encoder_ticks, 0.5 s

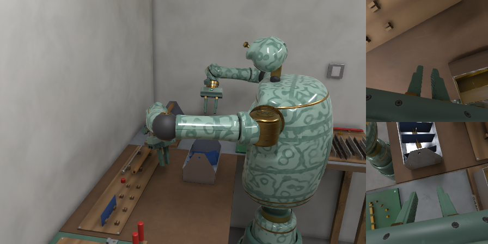R joints 79 76 -67 109 147 -104 -34, 403 -314 191, -9 47 -88, 99 17 -1, 38. L joints 98 25 -102 90 133 -107 69, 464 127 102, -19 10 -98, -48 -88 1, 17. Torso joints 338. Base. Camera -59 1295 786, 33 -87 -37, -93 -36 1
2950,2915,1283,3289,3719,867,1656,38,3166,2336,884,3077,3560,830,2834,17,338,0,0,2048

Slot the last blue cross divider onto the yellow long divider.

2950,2915,1282,3290,3719,866,1656,38,3126,2436,936,3034,3495,753,2497,22,338,0,0,2048
